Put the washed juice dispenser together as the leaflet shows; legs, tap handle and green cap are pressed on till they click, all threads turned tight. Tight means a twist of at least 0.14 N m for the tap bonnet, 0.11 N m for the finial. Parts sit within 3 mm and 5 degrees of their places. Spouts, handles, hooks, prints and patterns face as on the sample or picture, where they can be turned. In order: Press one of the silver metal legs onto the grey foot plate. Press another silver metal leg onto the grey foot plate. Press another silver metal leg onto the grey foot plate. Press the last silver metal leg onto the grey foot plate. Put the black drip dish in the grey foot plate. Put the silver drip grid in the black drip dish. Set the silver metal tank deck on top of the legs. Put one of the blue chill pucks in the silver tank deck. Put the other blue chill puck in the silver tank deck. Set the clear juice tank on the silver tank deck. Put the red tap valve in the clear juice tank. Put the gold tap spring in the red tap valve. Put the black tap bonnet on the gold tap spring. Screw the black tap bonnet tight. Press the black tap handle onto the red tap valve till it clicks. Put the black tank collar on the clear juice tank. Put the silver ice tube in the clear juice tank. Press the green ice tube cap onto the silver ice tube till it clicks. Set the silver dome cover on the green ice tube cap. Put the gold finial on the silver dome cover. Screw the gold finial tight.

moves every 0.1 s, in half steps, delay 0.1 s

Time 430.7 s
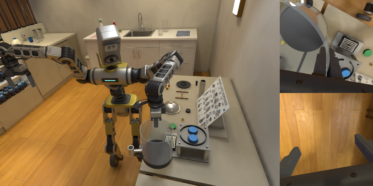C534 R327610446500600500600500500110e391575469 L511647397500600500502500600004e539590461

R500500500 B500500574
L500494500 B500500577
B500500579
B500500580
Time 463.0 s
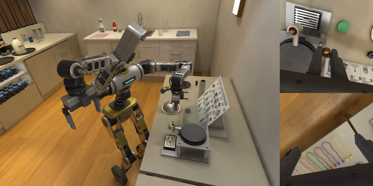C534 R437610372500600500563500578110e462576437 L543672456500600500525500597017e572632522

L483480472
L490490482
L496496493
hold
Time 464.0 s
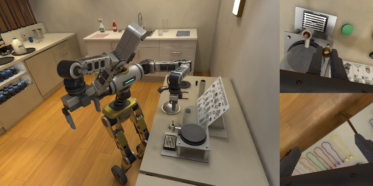C534 R437610373500600500563500578110e462576437 L539668450500600500525500597017e569627515

B465500500
B464500500
B474500500
hold
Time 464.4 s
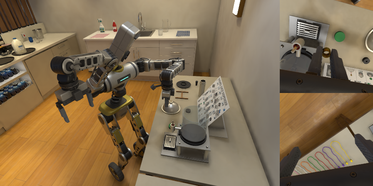C534 R427609383500600500563500578110e453576446 L529667461500600500525500597017e560627524

hold
hold
hold
hold
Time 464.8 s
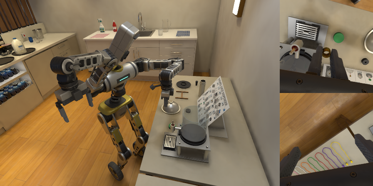C534 R427610383500600500563500578110e451576448 L529668461500600500525500597017e558627525

hold
hold
L504502493
L507502483
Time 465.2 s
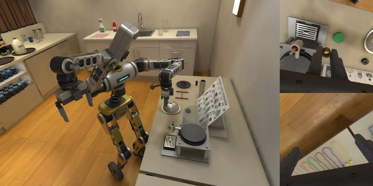C534 R427610383500600500563500578110e451576448 L529667461500600500525500597017e558627525

L514508464
L522512449
L527516438
L530516433
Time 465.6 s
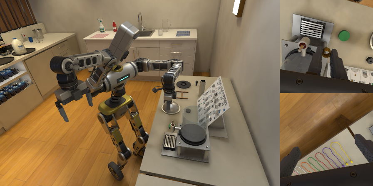C534 R427610383500600500563500578110e451576448 L533669452500600501525500597017e556627520

L528514439
L521512452
L514508469
L509502481
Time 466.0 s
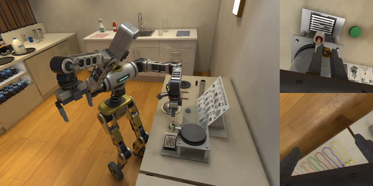C534 R427610383500600500563500578110e451576448 L538672440500600500525500597017e551628511

hold
hold
L500500500
hold
L499502498
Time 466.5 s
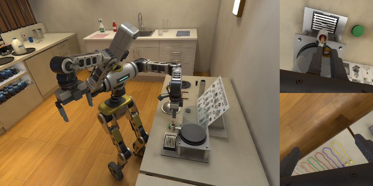C534 R427610383500600500563500578110e451576448 L539672438500600500525500597017e550628509

L494506493
L489512491
L491524490
L493538492
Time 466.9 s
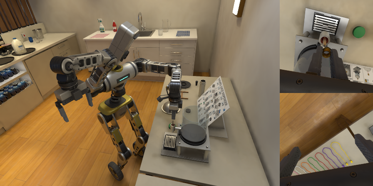C534 R427610383500600500563500578110e451576448 L537674437500600500525500597017e549629508

L496542495
L498540499
L500532500
L500524500
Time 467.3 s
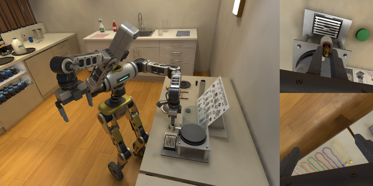C534 R427610383500600500563500578110e451576448 L536683436500600500525500597017e549633507

L500520500
L501514502
L501508502
hold
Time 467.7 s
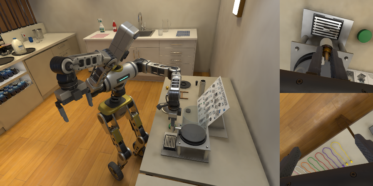C534 R427610383500600500563500578110e451576448 L536687436500600500525500597017e549635507

hold
hold
L499500498500500500518
hold
L500500500
